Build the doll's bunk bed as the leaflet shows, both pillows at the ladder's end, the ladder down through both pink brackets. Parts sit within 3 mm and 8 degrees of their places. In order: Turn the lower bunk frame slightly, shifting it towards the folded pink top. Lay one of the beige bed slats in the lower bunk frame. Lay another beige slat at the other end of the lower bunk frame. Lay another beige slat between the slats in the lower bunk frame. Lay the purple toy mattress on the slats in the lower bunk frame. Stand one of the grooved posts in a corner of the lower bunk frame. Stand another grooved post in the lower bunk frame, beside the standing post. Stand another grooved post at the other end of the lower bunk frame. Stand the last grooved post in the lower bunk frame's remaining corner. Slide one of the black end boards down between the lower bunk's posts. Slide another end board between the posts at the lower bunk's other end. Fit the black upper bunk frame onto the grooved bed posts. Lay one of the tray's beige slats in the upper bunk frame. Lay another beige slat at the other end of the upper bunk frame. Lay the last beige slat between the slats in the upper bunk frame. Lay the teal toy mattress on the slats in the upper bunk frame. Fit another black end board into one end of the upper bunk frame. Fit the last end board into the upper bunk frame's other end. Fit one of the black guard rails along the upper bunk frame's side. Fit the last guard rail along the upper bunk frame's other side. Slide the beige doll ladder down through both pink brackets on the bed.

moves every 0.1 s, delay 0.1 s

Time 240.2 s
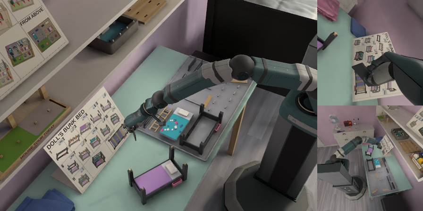C549 R467830495487596523405495468000t515540624i524554625m506554625e576735495

R503500444499492500500
R505500445500492500500
R507500445500492501500
R508500445499492501500
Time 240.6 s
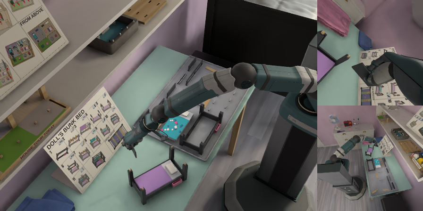C549 R468830471485596521410495457000t515540624i524554625m506554625e577736485

R509500446499493500500
R510503450499493500500
R509512460500494500500
R506519473500496500500
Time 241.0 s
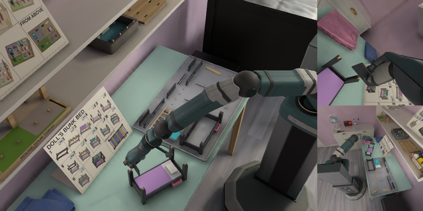C549 R472831449482597519415494447000t515540624i524554625m506554625e578738476

R503515485
R501505495
hold
hold
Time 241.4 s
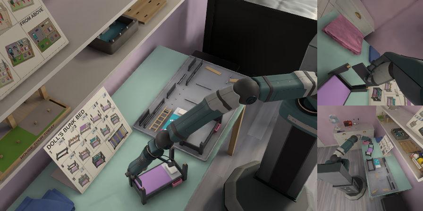C549 R473836444482597518417495445000t515540624i524554625m506554625e578741475

R501502500500500501500
R501504500
R501505501499501500500
R501505501499501500500
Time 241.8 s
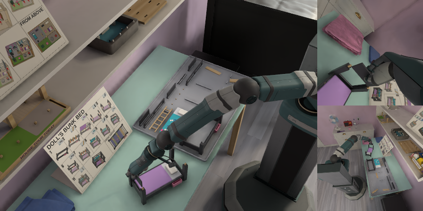C549 R473837444481597518417494445000t515540624i524554625m506554625e578742475

R500505501
R500505500
R500506500
R500506500
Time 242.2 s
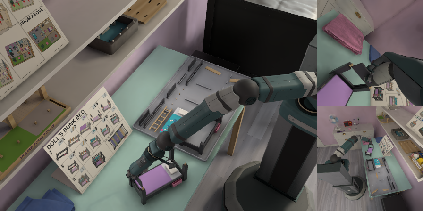C549 R473839445481597517416493446000t515540624i524554625m506554625e577743475

hold
hold
hold
R500507500
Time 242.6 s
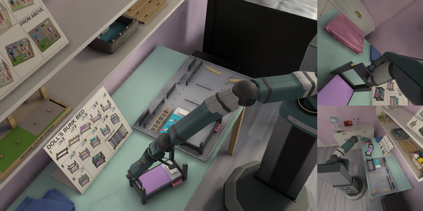C549 R473840445481597518416493446000t515540624i524554625m506554625e577744475

R500515500
R500519500
R500518500
R501518500
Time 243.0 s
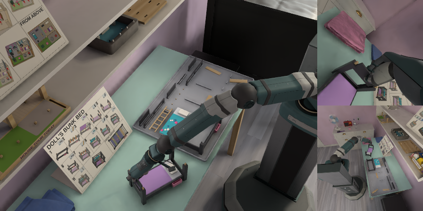C549 R473847445481597518416494446000t515540624i524554625m506554625e576750474

R500518500
R500519500
R500517500500500501500
R501514500
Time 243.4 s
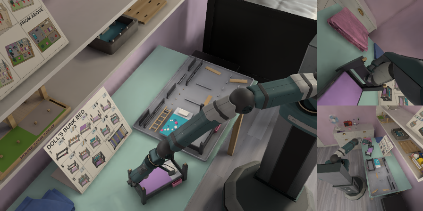C549 R473855445481597518416493446000t515540624i524554625m506554625e576757474

R501510500
R500506500
hold
hold
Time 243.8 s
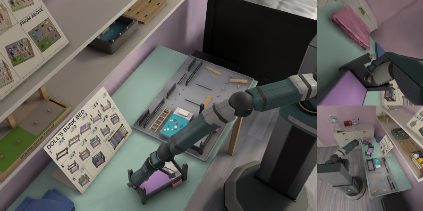C549 R473858445480596517416493446000t515540624i524554625m506554625e576759474

hold
Rt502515494i497491496m500493497
Rt501505498i499497499m500498499
Rt500499500i500501500m500501500
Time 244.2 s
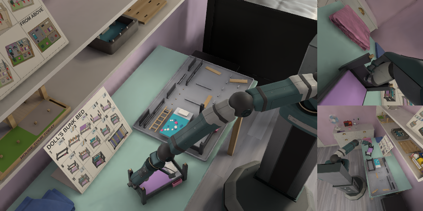C549 R473858445480596517416493446000t515539624i523554625m506554625e576759474

Rt500497500i501503500m500503500
Rt500495500i501505500m500505500
Rt500493500i500508500m500508500
Rm500506500
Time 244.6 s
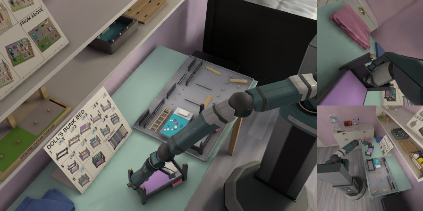C549 R473859445481597517416493446008t515535624i524558625m506558625e576759474

Ri499504500
R500498500t500499500i500501500
R500489500
R501478500
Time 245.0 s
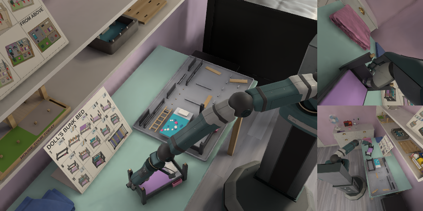C549 R473858445480597517416493446017t515531624i524563625m506563625e576758474

R501467500
R500460500
R500458500
R501461500
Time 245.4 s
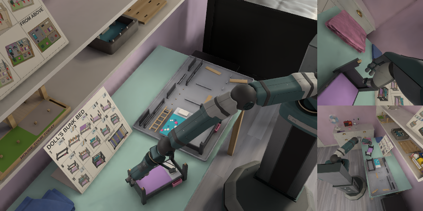C549 R473843445480596517416492446017t515531624i524563625m506563625e577743475

R500475500
hold
hold
hold
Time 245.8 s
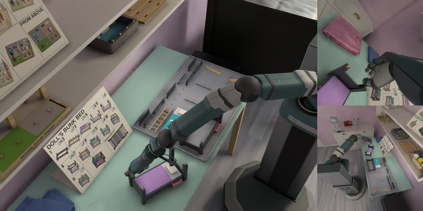C549 R473834445480596517416493446017t515531624i524563625m506563625e578739475

B499500500
B490500500
B475500500
B462500500
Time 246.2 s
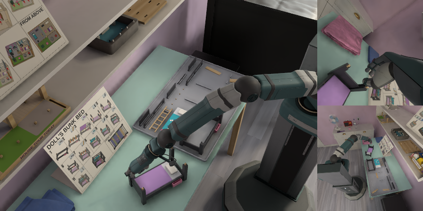C549 R475835446481597518416493446017t515531624i524563625m506563625e581739479

B458500500
R501499500 B464500500
B478500499
hold
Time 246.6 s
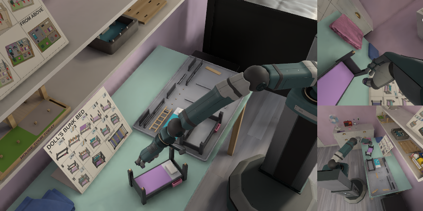C549 R485834460480597517416493446017t515531624i524563625m506563625e590739490

hold
hold
hold
hold
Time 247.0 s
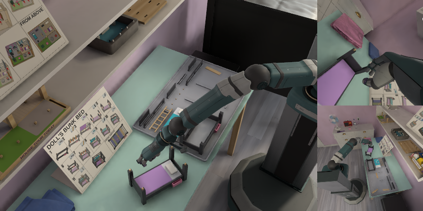C549 R485835460480597517416493446017t515531624i524563625m506563625e590739491

hold
hold
R495502522500503500500t500499500i500501500m500501500
R489504545500507500500
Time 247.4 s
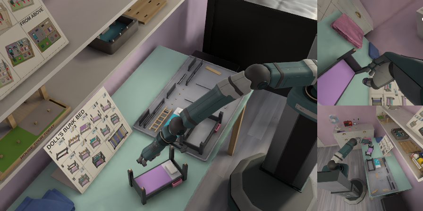C549 R485835461480596518416493446017t515531624i524563625m506563625e590739492

R488505555500508499500
R489505555500508499500
R491504554501508500500
R493504555501508500500
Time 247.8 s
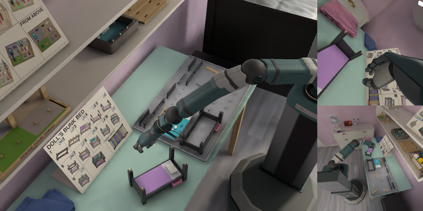C549 R480837484484597520410494457019t515530624i524564625m506564625e587740502

R495505557500508500500
R496505556500508500500
R498504556501508499500
R499504556501508499500
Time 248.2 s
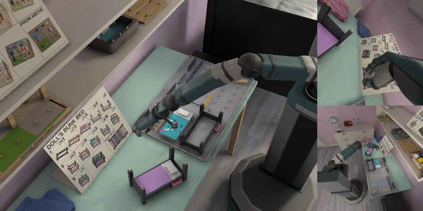C549 R479839508486597522405494468019t515530624i524564625m506564625e586741512

R501504556500508500500
R503505556500508500500
R506505556500508499500
R507505556501508499500
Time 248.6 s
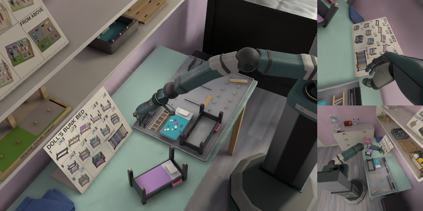C549 R480841532490597524402495480019t515530624i524564625m506564625e587743523

R508504556501508500500
R510504555500508500500
R512505555500508499500
R514505555500508499500
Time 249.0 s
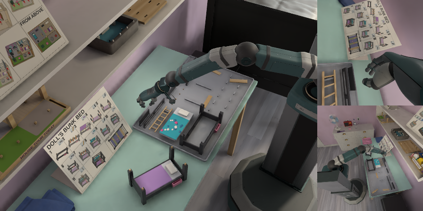C549 R484843555494597525400496492019t515530624i524564625m506564625e588744533

R515504554501508500500
R517504553501508500500
R519504553500508500500
R520505552500508499500
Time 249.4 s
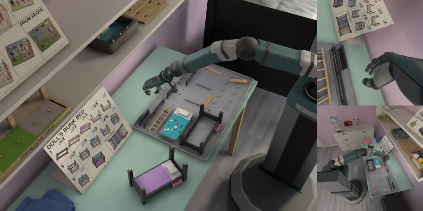C549 R491845578498597526400496504019t515530624i524564625m506564625e591745543

R522505552500508499500
R523504551500508500500
R525504550500508500500
R527505549500508499500
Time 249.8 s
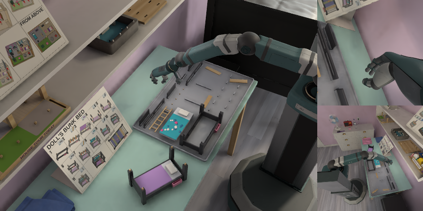C549 R501847599501597525401497516019t515530624i524564625m506564625e595747553

R528505549500508499500
R530504548501508499500
R532504547501508500500
R533505545500508500500
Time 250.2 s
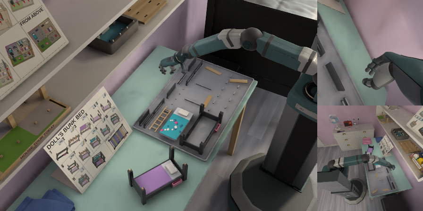C549 R514849620505597525404498528019t515530624i524564625m506564625e601748562

R534505544500508499500
R535505544500508499500
R537504543500508499500
R538504541500508500500
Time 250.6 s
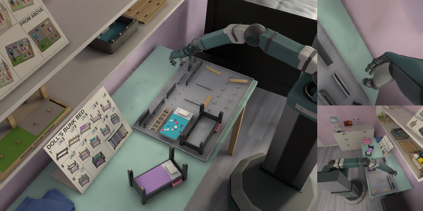C549 R529851638509597524408499539019t515530624i524564625m506564625e607750570

R539504540500508500500
R538507537500507499500
R529516527500505499500
R517523515500503500500
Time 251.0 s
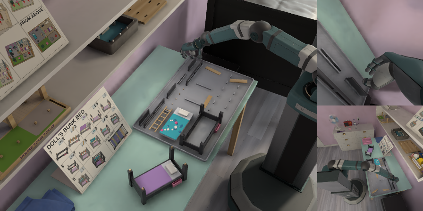C549 R545854654513597522413500549019t515530624i524564625m506564625e614753577

R507516506
R503505503
hold
hold
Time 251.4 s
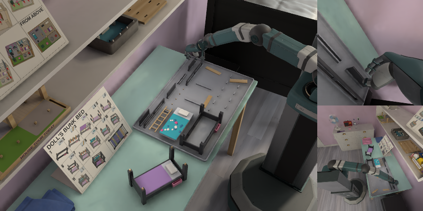C549 R548860656513597522414500551019t515530624i524564625m506564625e615757578

R500508500
R500515500500500500500
R500516500
R500513501
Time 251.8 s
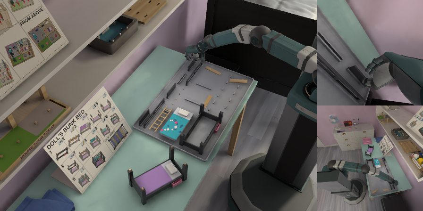C549 R548864656513597522414500551019t515530624i524564625m506564625e615762578

R500513500
R500512500
hold
hold
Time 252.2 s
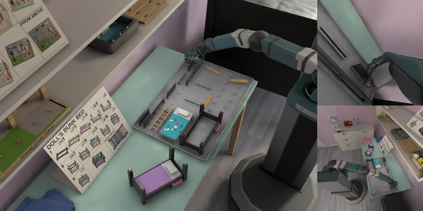C549 R548869657513597522414500551019t515530624i524564625m506564625e615768578

R500500500
Rt500505500i500496500m500496500
hold
Ri500496500m500496500
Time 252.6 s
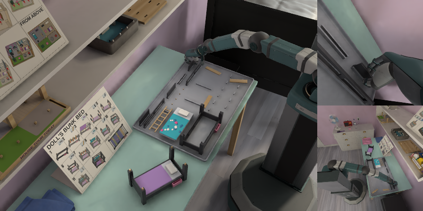C549 R548869657513597522414500551015t515532624i524562625m506562625e615768578

Rt500504500i500495500m500496500
Rt500504500m500496500
Rt500504500i500495500m500496500
Rt500504500i500495500m500496500
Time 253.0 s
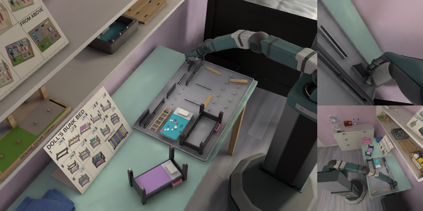C549 R548869657513597522414500551005t515537624i524557625m506557625e615768578

Rt500504500i500495500m500496500
Rt500501500i499499500m501500500
Rt501508497i498496498m500498498
Rt502516494i498493497m499494497
